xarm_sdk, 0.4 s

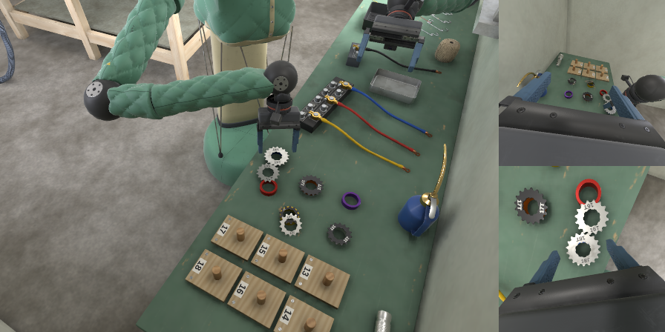R 715 -110 56, 30 -8 -95, -23 -97 1, 88. L 728 143 311, 74 -62 -27, -65 -75 -6, 110. Camera 1298 -368 781, -59 17 -79, 28 96 0
right.set_servo_cartesian([714.7, -110.2, 56.2, 179.6, -18.2, -13.1])
right.set_gripper_position(680)
left.set_servo_cartesian([727.8, 143.0, 311.5, -168.3, -74.2, -52.2])
left.set_gripper_position(850)

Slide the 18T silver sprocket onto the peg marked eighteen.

right.set_servo_cartesian([715.1, -109.9, 26.8, 180.1, -18.2, -12.7])
left.set_servo_cartesian([727.9, 142.9, 311.4, -168.0, -74.2, -52.5])
